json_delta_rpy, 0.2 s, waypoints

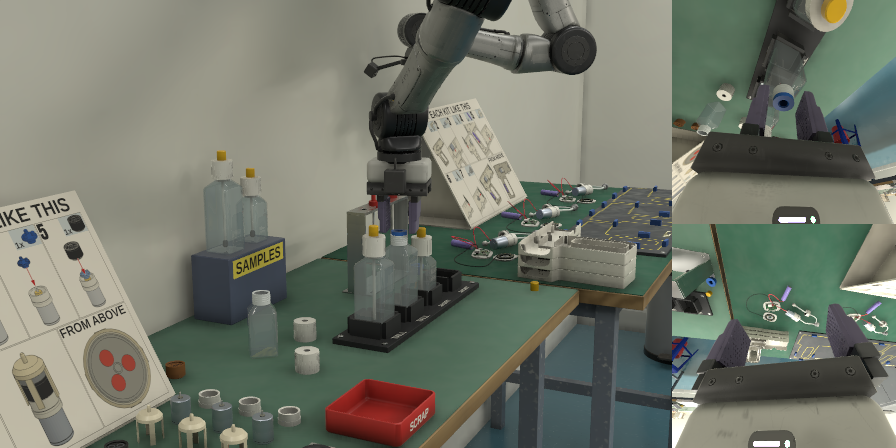R 196 -193 282, 0 0 -100, 0 -100 0, 94. L 191 315 161, 0 0 -100, -100 9 0, 35. Base. Camera 65 1759 479, 15 -96 -21, -99 -15 -2

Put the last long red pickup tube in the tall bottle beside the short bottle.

{"right": {"position": {"x": 0.2, "y": 0.0, "z": 0.0}}, "left": {"position": {"x": 9.5, "y": -25.5, "z": 29.0}, "rotation": {"roll": 0.1, "pitch": 0.0, "yaw": 0.0}}}
